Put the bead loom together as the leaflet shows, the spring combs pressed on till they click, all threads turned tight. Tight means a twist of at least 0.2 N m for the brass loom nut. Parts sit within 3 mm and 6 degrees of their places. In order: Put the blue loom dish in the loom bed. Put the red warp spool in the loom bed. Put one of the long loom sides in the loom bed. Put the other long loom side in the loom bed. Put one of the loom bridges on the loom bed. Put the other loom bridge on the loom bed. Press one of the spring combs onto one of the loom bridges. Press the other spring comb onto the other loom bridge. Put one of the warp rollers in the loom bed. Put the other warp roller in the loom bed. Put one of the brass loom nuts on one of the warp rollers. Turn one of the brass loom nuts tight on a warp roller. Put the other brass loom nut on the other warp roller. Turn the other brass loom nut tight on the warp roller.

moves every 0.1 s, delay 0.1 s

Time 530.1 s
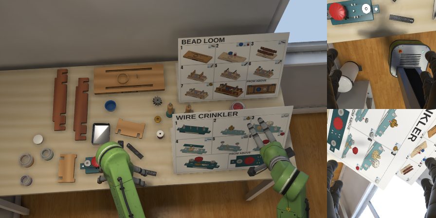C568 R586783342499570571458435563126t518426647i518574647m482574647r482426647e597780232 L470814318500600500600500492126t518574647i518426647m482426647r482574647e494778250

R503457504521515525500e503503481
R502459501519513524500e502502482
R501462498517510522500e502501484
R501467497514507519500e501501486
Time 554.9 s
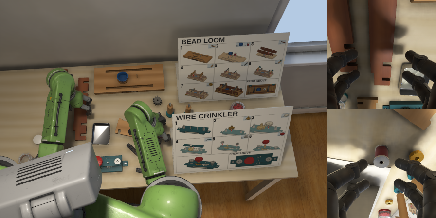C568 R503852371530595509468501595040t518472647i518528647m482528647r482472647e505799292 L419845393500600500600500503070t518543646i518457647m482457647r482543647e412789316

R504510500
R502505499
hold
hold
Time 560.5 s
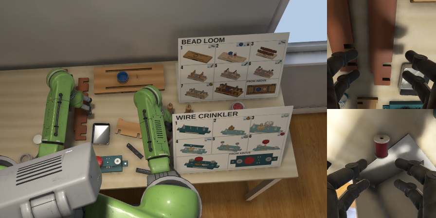C568 R510848365529593475566500576040t519472646i518528647m482528646r482472647e505786304 L419845393500600500600500503070t518543646i518457647m482457647r482543647e412789316

R500500499500500500500
hold
R500501499
R499508500500501500500
R499517500500503501500e500511503 Le500499501
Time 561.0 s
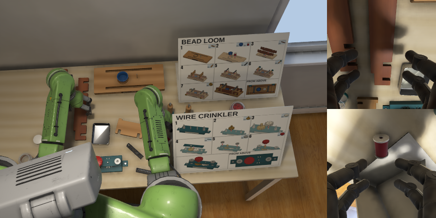C568 R510849365528593475566500575040t519472646i518528647m482528646r482472647e505786304 L419845393500600500600500503070t518543646i518457647m482457647r482543647e412789316

R499522500
R500521500
R500516499
R500511499
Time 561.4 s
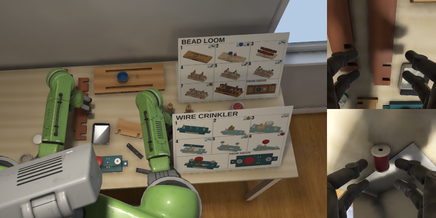C568 R509858365527593474568501574040t519472646i518528647m482528646r482472647e505790305 L419845393500600500600500503070t518543646i518457647m482457647r482543647e412789316

R500505499
hold
hold
Rt500502500i500497500m500498500r500503500
Rt500508500i500491500m500492500r500509500
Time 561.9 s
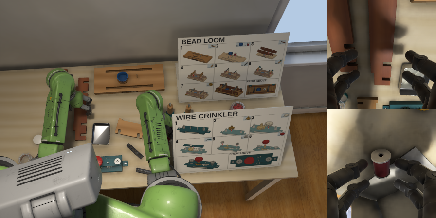C568 R509859365527593474568501574040t519472646i518528647m482528646r482472647e505791305 L419845393500600500600500503070t518543646i518457647m482457647r482543647e412789316

Rt500511500i500488500m500489500r500512500
Ri500492500m500492501r500508500
Rt500504499i500492498m500493498r500508498
Rt500510496i500483493m500485494r500516493
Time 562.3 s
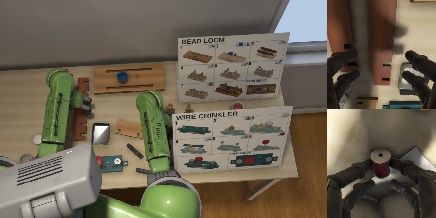C568 R509859365527593474568500574021t519482647i518519647m482518647r482483647e505791305 L419845393500600500600500503070t518543646i518457647m482457647r482543647e412789316

Rt500516493i500475488m500478489r500523489
Rt500517492i500476488m500481491
Rt500519492i500475489r500513494
hold
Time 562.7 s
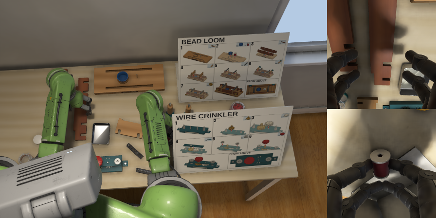C568 R509859365527593474568500574017t519483646i518516646m482506641r482495641e505791305 L419845393500600500600500503070t518543646i518457647m482457647r482543647e412789316

hold
R500488499t499517493i500474488m500487494
R498476499500501500500
R488469503500505500500
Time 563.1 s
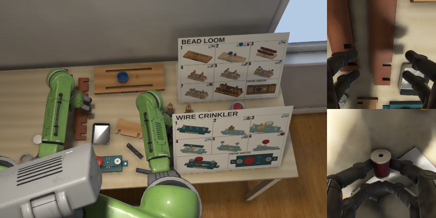C568 R509856365527593475568500574017t518484646i518517646m482506642r482496642e505789305 L419845393500600500600500503070t518543646i518457647m482457647r482543647e412789316

R476471506500511500500
R462478511500518500500
R453486515500522500500
R449490520500525500500
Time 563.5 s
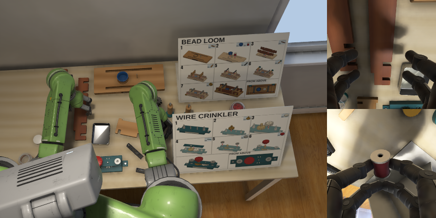C568 R498846368522593470580500560017t518483646i518517646m482506642r482495642e500779314 L419845393500600500600500503070t518543646i518457647m482457647r482543647e412789316

R452491525500527500500
R464493536500527501500
R478497545500526501500
R491504544501523501500
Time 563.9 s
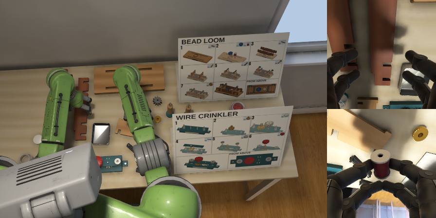C568 R480843381511592463596500527017t518483646i518516646m482506642r482495642e494769334 L418845393500600500600500503070t518543646i518457647m482457647r482543647e412789316

R497512537502518501500
R500520522502510501500
R501521509
R502515500
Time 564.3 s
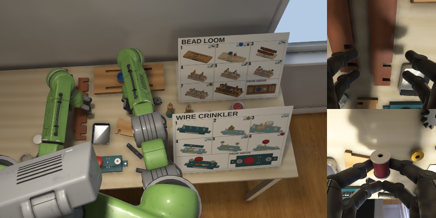C568 R478849393503592461600500506017t518483646i518516646m482506642r482495642e493768346 L419846393500600500600500503070t518543646i518457647m482457647r482543647e412789315

hold
Rt501518493i499474489
Ri499474489
Ri499474489
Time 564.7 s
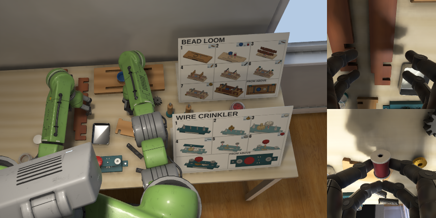C568 R478851393502593462600500506017t518484646i518517646m482506642r482495642e493769345 L418845393500600500600500503070t518543646i518457647m482457647r482543647e412789316

Ri499474488
R501503500499501500500i499474488
R501509501497501500500i499474488
R500514503495502500500i499474488
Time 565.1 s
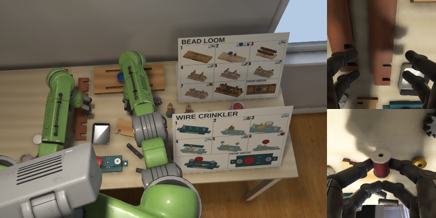C568 R478853394502592461600500506017t519484646i518517647m482506642r482495642e493769348 L419845393500600500600500503070t518543646i518457647m482457647r482543647e412789316

R500515503495502500500i499474488
R501511501496501500500i499474488
R502508498i499474488
R501504496t500509496i499486495m500493497r500507497
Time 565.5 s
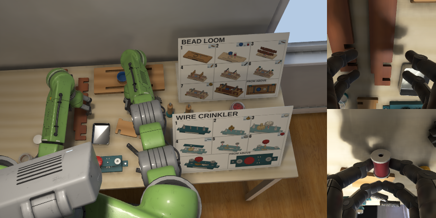C568 R478858395502589455600500504017t519484646i518517647m482506642r482495642e492768355 L418846393500600500600500503070t518543646i518457647m482457647r482543647e412789315

Rt500499500i500499500m500499500r500501500
Ri500501500m500501500r500499500
Rt500499500i500501500m500501500r500499500
Rt500499500i500502500m500502500r500498500
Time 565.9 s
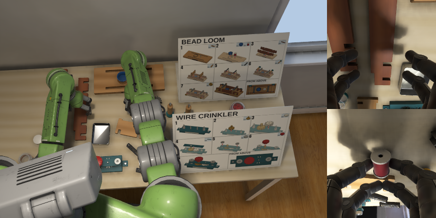C568 R478859395502589455600500504021t519482646i518519647m482508643r482494642e492768355 L419845393500600500600500503070t518543646i518457647m482457647r482543647e412789315

Rt500498500i500502500m500502500r500498500
Rt500491500i500508500m500512502r500486502
Rt500492500m500514503r500484503
Rt500495500m500513503r500485503
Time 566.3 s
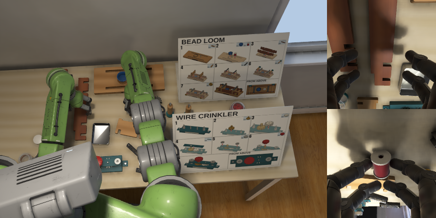C568 R478859395502589455600500504032t519475647i518523647m482515644r482486644e492768355 L419845393500600500600500503070t518543646i518457647m482457647r482543647e412789315

Rm500508502r500491502
Rm500505501
hold
Rr500498500
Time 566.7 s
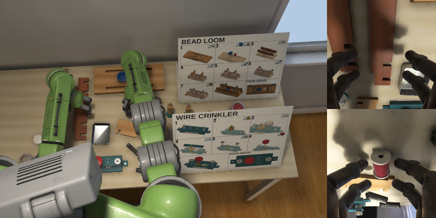C568 R478859395502589455600500504039t519473647i518527647m482526646r482474646e492768355 L419845393500600500600500503070t518543646i518457647m482457647r482543647e412789315

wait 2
Rm500501500
R501498498e501502498
R501491498e502512493
R501484497
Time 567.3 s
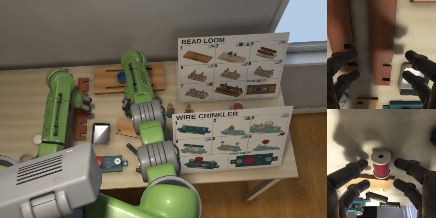C568 R478858395501589455600500504039t519473647i518527647m482527646r482473646e493770354 L418845393500600500600500503070t518543646i518457647m482457647r482543647e412789315

R501479496t499499500i500501499m500501500r500499500
R501476496501494502500
R501472498503487505500i500501500
R501479499504479508500
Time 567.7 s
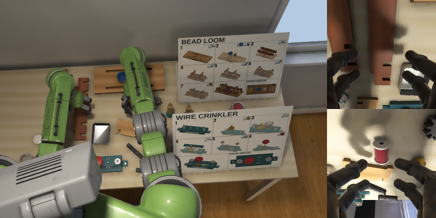C568 R478849395502591458599503512040t518472647i518528646m482528646r482472646e494776347 L419845393500600500600500503070t518543646i518457647m482457647r482543647e412789315

R500489499505473510500
R500497499506469511500
R500498500507468511500
R501498500507468511500
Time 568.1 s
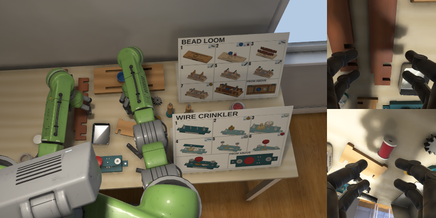C568 R478846396504595468584514552041t518472647i518528647m482528646r482472646e494782341 L418845393500600500600500503070t518543646i518457647m482457647r482543647e412789316

R501498500506468510500
R501499500506468508500
R500499501507468507500
R500499501507468507500
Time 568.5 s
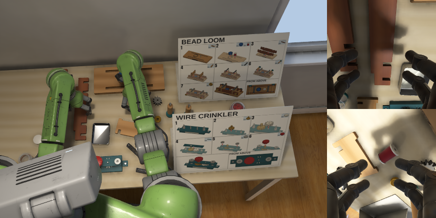C568 R478846397504598479551516585041t518472647i518528647m482528646r482472646e495788335 L419845393500600500600500503070t518543646i518457647m482457647r482543647e412789316

R500498500506467506500
R500498500506467505500
R500498501507467504500
R501499500507467503500
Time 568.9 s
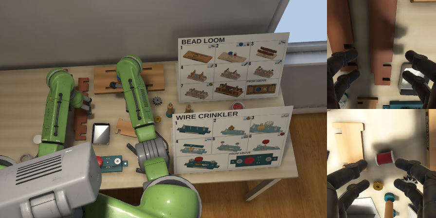C568 R478845398504599490505510599041t518472647i518528647m482528646r482472646e495794330 L419845393500600500600500503070t518543646i518457647m482457647r482543647e412789316

R501499500507467503500
R501499500507467502500
R500499501507467501500
R500499501507467499500
